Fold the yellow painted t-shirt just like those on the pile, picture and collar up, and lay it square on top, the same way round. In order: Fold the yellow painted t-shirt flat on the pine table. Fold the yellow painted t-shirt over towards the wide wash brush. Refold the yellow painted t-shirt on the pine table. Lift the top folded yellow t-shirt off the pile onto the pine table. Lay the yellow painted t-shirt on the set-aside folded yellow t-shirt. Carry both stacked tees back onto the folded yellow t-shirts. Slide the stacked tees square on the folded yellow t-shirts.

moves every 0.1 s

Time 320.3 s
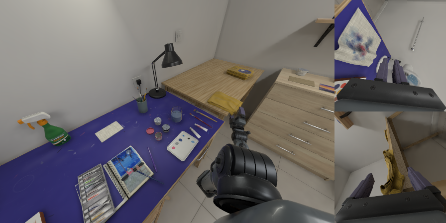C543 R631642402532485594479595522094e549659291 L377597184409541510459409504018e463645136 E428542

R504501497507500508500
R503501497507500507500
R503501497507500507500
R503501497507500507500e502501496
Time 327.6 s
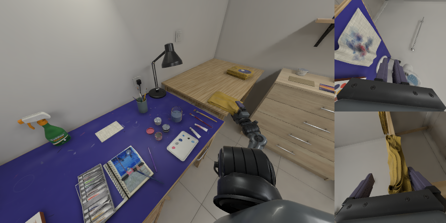C543 R627635408503500600500600500094e578653283 L377597184409541510460409505018e463645135 E428542

R504499497
R504500496
R504499496
R503499496500501500500
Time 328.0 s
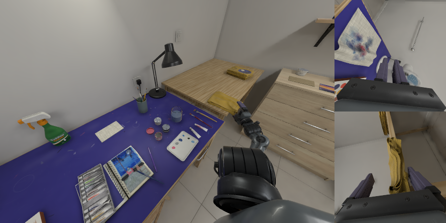C543 R629634406503500600500600500094e579653282 L377597184409541510459409505018e463645136 E428542

R503499496
R502499497500501500500
hold
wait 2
R500499500
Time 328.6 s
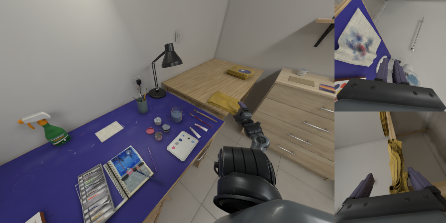C543 R630634405504500600500600500094e579653281 L377597184409541510460409504018e463645135 E428542

R501497499
R501496499
R501495499
R501495499
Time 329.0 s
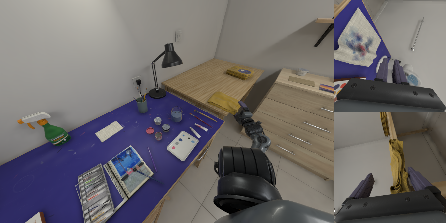C543 R630633405505500600500600500094e580653281 L377597184409541510460409505018e463645135 E428542

R501495499
R501495500
R501494500
R501494500
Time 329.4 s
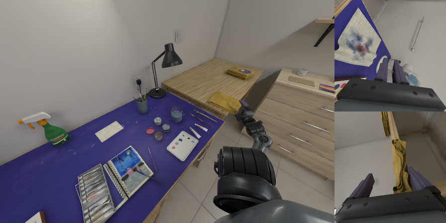C543 R631631404504500600500600500094e581652281 L377597184409541510460409505018e463645135 E428542

R501495500
R501496500
R501496500
R501495500e499500503
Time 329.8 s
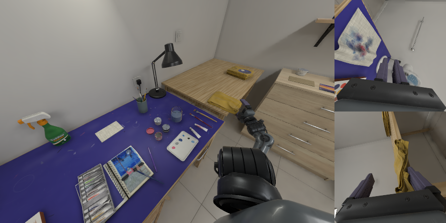C543 R631628404504500600500600500094e582652281 L377597184409541510460409505018e463645135 E428542

hold
hold
hold
hold
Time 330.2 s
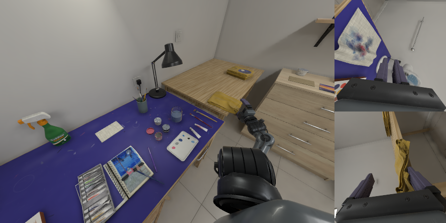C543 R631627404504500600500600500094e581652282 L377598184409541510460409504018e463645135 E428542

R501504499502501502486
R501507499504501504470
R501509499504500504500
R501509499505500505460
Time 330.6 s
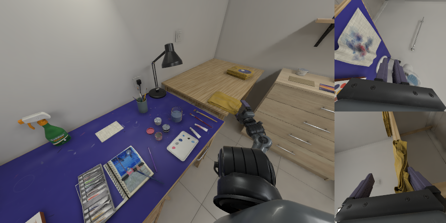C543 R632630404505495600495600506087e579653282 L377597184409541510460409505018e463645135 E428542

R501509499505500505460
R500509500505500505460
R500508500505500505470
R500507500504500504476
